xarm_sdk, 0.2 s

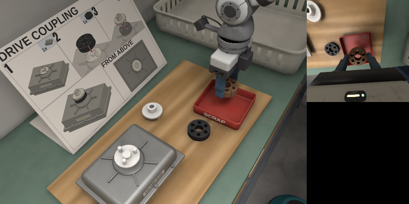R 465 25 935, 0 0 -100, 1 -100 0, 57. Camera 253 501 1442, 48 -47 -74, -77 -63 -9
arm.set_servo_cartesian([465.1, 25.5, 935.1, 180.0, 0.0, 0.4])
arm.set_gripper_position(443)

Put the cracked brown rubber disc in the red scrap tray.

arm.set_servo_cartesian([464.4, 22.1, 914.1, 179.8, -0.2, 0.4])
arm.set_gripper_position(414)
